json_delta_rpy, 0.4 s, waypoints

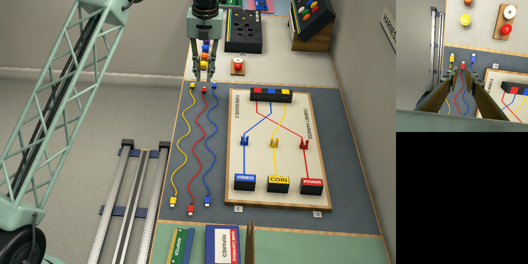R 897 -367 84, -1 0 -100, 0 -100 0, 26. Base. Camera -483 -445 978, 76 5 -65, 8 -100 1

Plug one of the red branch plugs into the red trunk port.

{"arm": {"position": {"x": -4.0, "y": -3.5, "z": -57.3}, "rotation": {"roll": 0.1, "pitch": -0.3, "yaw": 0.8}}}
